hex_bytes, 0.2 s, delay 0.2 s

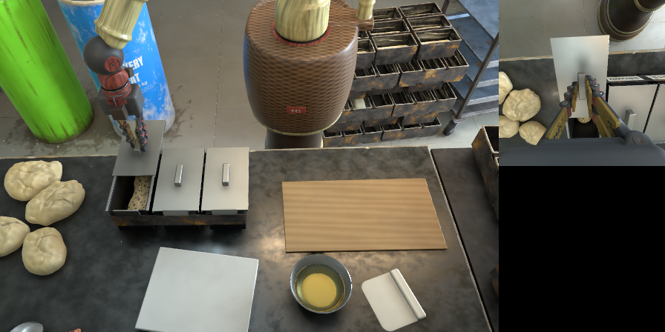R -331 820 716, 0 100 0, 100 0 -1, 15. Camera 946, -3 80 60, 100 4 0

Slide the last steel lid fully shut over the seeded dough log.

6628027FC800800800FFF
